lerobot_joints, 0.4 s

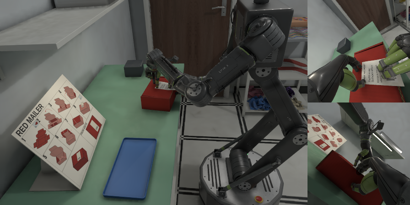R joints 6 18 -68 108 -78 -65 83, 405 0 881, 81 2 -58, 58 10 81, 41, tips 18 19 125, 24 75 125, 6 76 126, -10 41 60, -22 41 54. L joints 50 19 -51 88 64 -71 -26, 500 -9 913, 5 -2 -100, -26 96 -3, 35, tips 16 -23 125, 25 -76 126, 7 -69 125, -10 -40 66, -21 -39 60. Torso joints 463. Base. Camera 307 1133 1517, 16 -83 -53, -99 -14 -8
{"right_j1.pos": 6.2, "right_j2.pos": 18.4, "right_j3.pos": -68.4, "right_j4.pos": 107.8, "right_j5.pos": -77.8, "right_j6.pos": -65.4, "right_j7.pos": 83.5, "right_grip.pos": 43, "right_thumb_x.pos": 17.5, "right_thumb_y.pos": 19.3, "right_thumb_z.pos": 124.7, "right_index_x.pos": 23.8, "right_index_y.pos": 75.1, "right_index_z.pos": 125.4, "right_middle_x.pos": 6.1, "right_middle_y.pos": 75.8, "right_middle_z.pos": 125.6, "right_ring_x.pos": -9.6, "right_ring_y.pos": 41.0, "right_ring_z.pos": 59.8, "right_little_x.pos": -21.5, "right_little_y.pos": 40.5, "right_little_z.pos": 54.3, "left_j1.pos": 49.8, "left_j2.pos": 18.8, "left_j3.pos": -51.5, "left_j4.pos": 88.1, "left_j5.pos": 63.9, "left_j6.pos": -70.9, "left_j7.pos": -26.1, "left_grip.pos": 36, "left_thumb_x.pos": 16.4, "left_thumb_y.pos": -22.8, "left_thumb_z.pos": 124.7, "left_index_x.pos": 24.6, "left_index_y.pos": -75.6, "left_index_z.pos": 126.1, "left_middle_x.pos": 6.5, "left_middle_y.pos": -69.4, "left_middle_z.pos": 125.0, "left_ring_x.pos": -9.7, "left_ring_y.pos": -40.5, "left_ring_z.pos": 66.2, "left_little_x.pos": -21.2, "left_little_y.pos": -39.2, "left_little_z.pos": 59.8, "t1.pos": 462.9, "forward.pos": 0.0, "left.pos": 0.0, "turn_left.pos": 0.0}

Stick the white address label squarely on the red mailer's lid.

{"right_j1.pos": 5.1, "right_j2.pos": 17.7, "right_j3.pos": -68.5, "right_j4.pos": 109.1, "right_j5.pos": -79.8, "right_j6.pos": -67.3, "right_j7.pos": 82.5, "right_grip.pos": 22, "right_thumb_x.pos": 15.9, "right_thumb_y.pos": 31.5, "right_thumb_z.pos": 122.5, "right_index_x.pos": 22.8, "right_index_y.pos": 66.3, "right_index_z.pos": 124.3, "right_middle_x.pos": 5.8, "right_middle_y.pos": 67.6, "right_middle_z.pos": 124.1, "right_ring_x.pos": -9.7, "right_ring_y.pos": 41.1, "right_ring_z.pos": 59.5, "right_little_x.pos": -21.0, "right_little_y.pos": 40.1, "right_little_z.pos": 54.8, "left_j1.pos": 51.4, "left_j2.pos": 20.3, "left_j3.pos": -49.8, "left_j4.pos": 87.0, "left_j5.pos": 69.9, "left_j6.pos": -74.2, "left_j7.pos": -31.5, "left_grip.pos": 29, "left_thumb_x.pos": 14.7, "left_thumb_y.pos": -23.7, "left_thumb_z.pos": 123.9, "left_index_x.pos": 24.9, "left_index_y.pos": -66.1, "left_index_z.pos": 124.7, "left_middle_x.pos": 6.6, "left_middle_y.pos": -69.4, "left_middle_z.pos": 125.1, "left_ring_x.pos": -9.8, "left_ring_y.pos": -40.5, "left_ring_z.pos": 66.2, "left_little_x.pos": -20.6, "left_little_y.pos": -39.1, "left_little_z.pos": 59.1, "t1.pos": 463.0, "forward.pos": -0.1, "left.pos": 0.0, "turn_left.pos": 0.0}
